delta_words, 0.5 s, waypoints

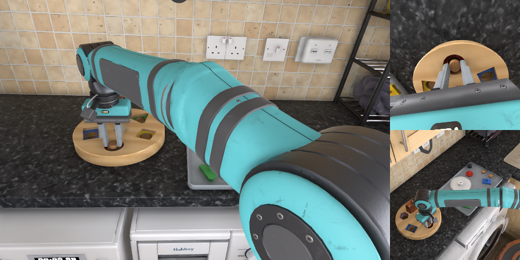R -207 424 578, 0 100 0, -100 0 -7, 26. Camera 476, 3 55 84, 100 -5 0

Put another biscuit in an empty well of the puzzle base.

R right 2 open 11
